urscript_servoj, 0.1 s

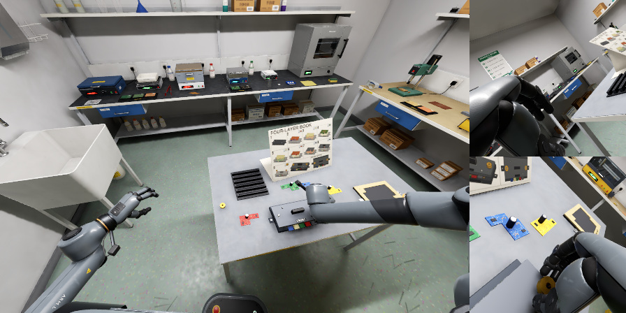R joints 62 66 -113 101 34 -65 144, 518 -367 56, -1 0 -100, 47 -88 0, 27, tips 17 24 123, 25 68 125, 6 68 124, -14 43 56. L joints -34 42 2 102 -33 29 65, 438 361 171, 58 -27 -77, -69 32 -64, 46, tips 17 -15 123, 26 -78 125, 6 -78 125, -13 -40 67. Torso joints 843. Base. Head 3 45. Camera 132 4 751, 71 3 -70, 5 -100 0
servoj([1.0896, 1.1494, -1.9654, 1.7661, 0.5988, -1.1286, 2.5083]) # right
rq_move(182) # right
set_thumb([0.017, 0.024, 0.123]) # right
set_index([0.025, 0.068, 0.125]) # right
set_middle([0.006, 0.068, 0.124]) # right
set_ring([-0.014, 0.043, 0.056]) # right
servoj([-0.6012, 0.7249, 0.0265, 1.7785, -0.5773, 0.5002, 1.1415]) # left
rq_move(132) # left
set_thumb([0.017, -0.015, 0.123]) # left
set_index([0.026, -0.078, 0.125]) # left
set_middle([0.006, -0.078, 0.125]) # left
set_ring([-0.013, -0.040, 0.067]) # left
set_torso([0.843])
set_base([0.000, 0.000, 0.0000])
set_head([0.0475, 0.7792])

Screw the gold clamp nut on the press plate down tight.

servoj([1.0750, 1.2675, -2.0416, 1.7869, 0.2417, -0.8257, 2.3282]) # right
rq_move(180) # right
set_thumb([0.017, 0.023, 0.123]) # right
set_middle([0.006, 0.069, 0.124]) # right
set_ring([-0.014, 0.042, 0.058]) # right
servoj([-0.6032, 0.7273, 0.0277, 1.7821, -0.5777, 0.4977, 1.1441]) # left
set_ring([-0.013, -0.041, 0.066]) # left
set_base([0.000, 0.000, -0.0002])
set_head([0.0451, 0.7793])
